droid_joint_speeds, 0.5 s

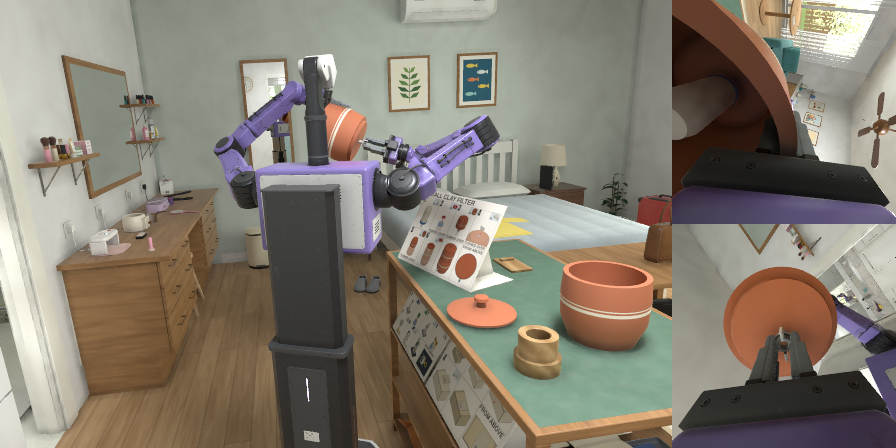R joints 137 49 40 109 77 -69 -161, 477 -52 465, -3 96 27, -56 21 -80, 20. L joints 114 42 108 87 -12 -75 -103, 468 22 595, 1 -94 -33, -1 -33 94, 14. Torso joints 821. Base. Camera -1206 -437 601, 92 29 -25, 29 -96 -6

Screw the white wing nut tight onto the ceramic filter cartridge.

[-0.02, -0.04, 0.05, 0.01, 0.03, 0.05, -0.05, 1.00, 0.00, 0.00, 0.00, 0.00, 0.00, 0.00, 0.00, 1.00, 0.000, 0.000, 0.000, 0.000]
